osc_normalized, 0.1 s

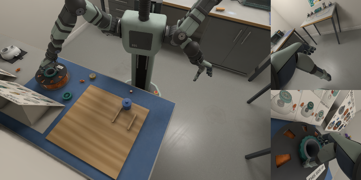R 369 -549 899, -1 0 -100, 36 -93 -1, 79, tips 11 -4 105, 18 89 104, 3 87 105, -11 84 102. L 330 380 1041, 25 16 -96, 54 -84 0, 81, tips 13 10 103, 18 -89 104, 3 -89 105, -11 -90 102. Base. Camera 900 116 1631, -57 -10 -82, -20 98 2

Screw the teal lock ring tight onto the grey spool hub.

[0.001, -0.001, 0.006, 0.000, 0.000, 0.000, -0.59, -0.012, -0.107, 0.009, 0.004, 0.059, -0.009, -0.002, 0.039, -0.002, 0.000, 0.000, 0.000, 0.000, 0.000, 0.000, 0.000, 0.000, 0.000, -1.00, 0.000, 0.000, 0.000, 0.000, 0.000, 0.000, 0.000, 0.000, 0.000, 0.000, 0.000, 0.000, 0.000, 0.000, 0.000]
